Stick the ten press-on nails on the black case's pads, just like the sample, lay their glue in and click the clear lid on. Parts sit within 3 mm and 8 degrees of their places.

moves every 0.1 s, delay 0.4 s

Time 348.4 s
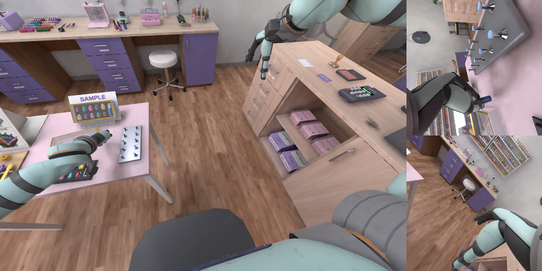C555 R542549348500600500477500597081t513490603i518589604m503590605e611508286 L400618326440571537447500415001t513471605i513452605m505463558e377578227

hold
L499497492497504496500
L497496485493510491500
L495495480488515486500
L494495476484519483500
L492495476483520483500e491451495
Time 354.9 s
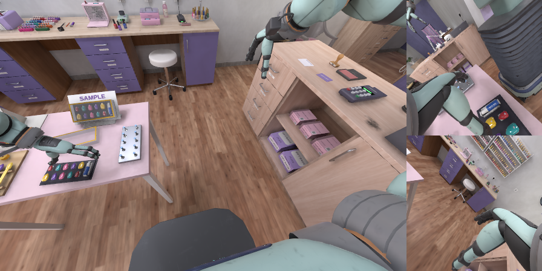C555 R542548348500600500477500597081t513490603i518589604m503590605e611507285 L395611296503599483402500481081t513531589i517390590m503390591e371552231

L483496519503467502500t500496502i500508504m500506503e498491490
L483497519503466503500t500496502e498489491
L484497519503466503500t500496502i500501500m500501500
L484498519503466503500t500495501i500507503m500504501
L483498520503465503500t500505497i500500501m500501501
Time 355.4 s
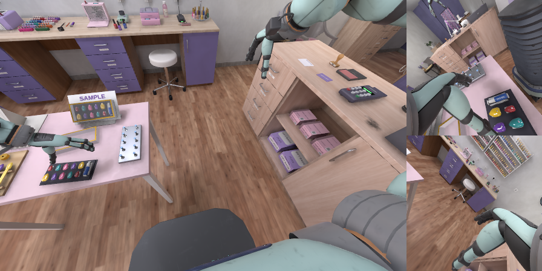C555 R542548348500600500477500597081t513490603i518589604m503590605e611507285 L390610303507599487414500449081t513519599i518403600m503404602e370551228

L484499520502465504500t500499500
L485499519501466504500t500486504i500506501m500503500
L484500519501466504500t500501500i500500499m500499500
L485503519501466504500t500501500i500498499m500499500
L486505519501467504500
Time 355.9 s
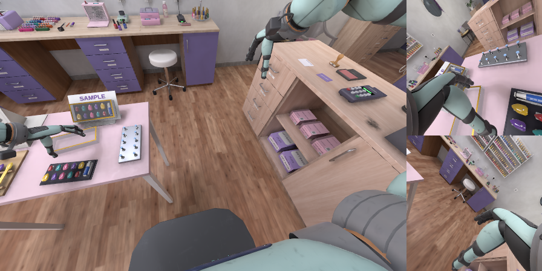C555 R542548348500600500477500597081t513490603i518589604m503590605e611507286 L380610314508600496462500408081t513514601i518410604m503408603e369546225

L488506515500473504500
L492506511500481503500
L495504507500490502500
L497502504
L498500501
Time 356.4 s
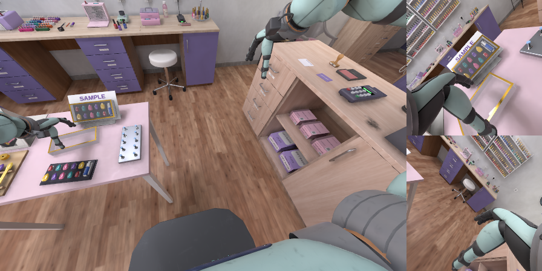C555 R542548348500600500477500597081t513490603i518589604m503590605e611507286 L371612325503600500524499403081t513513602i518408603m503408604e370545232

hold
hold
L502507496
L502514494
L502517496
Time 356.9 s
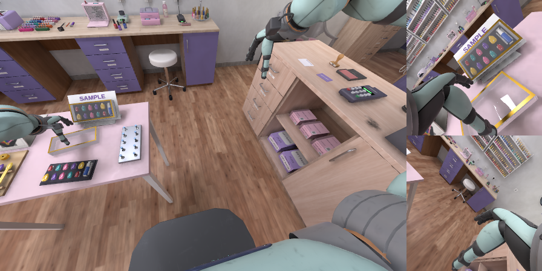C555 R542548348500600500477500597081t513490603i518589604m503590605e611507285 L368614329500600500541500409081t512513602i518408603m503408604e372548236

L501517498500499500500
L500512498
L501507499
L501503499
hold
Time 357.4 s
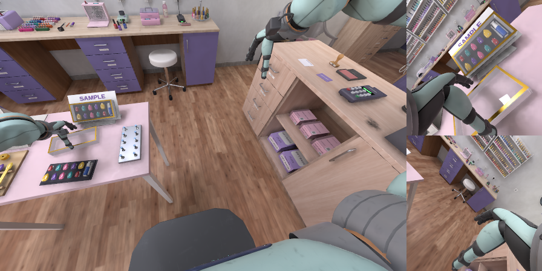C555 R542548348500600500477500597081t513490603i518589604m503590605e611507285 L369621328500600500541500409081t512513602i518408603m503408604e372551236

hold
Lt500498501i500503501m500503501
Lt500493503i500509503m500508502
Lt500489503i500511503m500511502
Lt500498500i500500501m500500501
Lt500496501i500500501m500498500
Lt500495502i500502501
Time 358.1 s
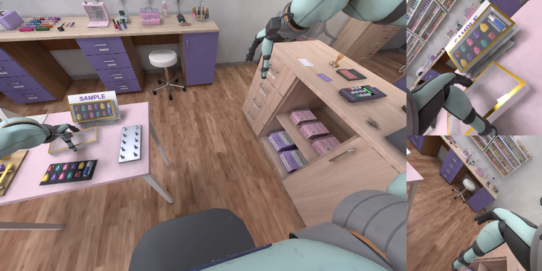C555 R542548348500600500477500597081t513490603i518589604m503590605e611507285 L369624327500600500542500409081t512513602i518408603m503408604e372553237

Lt500494502i500505502m500501500
L501494499t500493502i500507502m500502500
L501489499t501495501i500504501m500501500
L500480499
L500474499t501491502i500508502m500504500
